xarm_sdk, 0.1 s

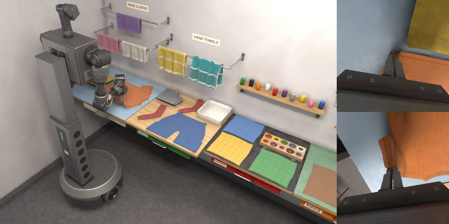R 361 -112 848, 0 0 -100, 100 0 0, 4. L 419 207 813, 0 0 -100, 100 0 0, 4. Base. Camera -948 -1467 2112, 67 45 -60, 58 -82 3
right.set_servo_cartesian([360.6, -112.3, 848.2, 179.9, 0.0, 90.2])
right.set_gripper_position(34)
left.set_servo_cartesian([418.7, 207.1, 813.5, 179.9, 0.2, 89.9])
left.set_gripper_position(33)
base.move(0.0, 0.0, 0.0)

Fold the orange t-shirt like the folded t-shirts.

right.set_servo_cartesian([387.0, -112.3, 868.0, 179.9, 0.1, 90.1])
right.set_gripper_position(45)
left.set_servo_cartesian([426.4, 207.2, 820.9, 179.9, 0.1, 89.9])
left.set_gripper_position(49)
base.move(-0.1, 0.0, 0.0)
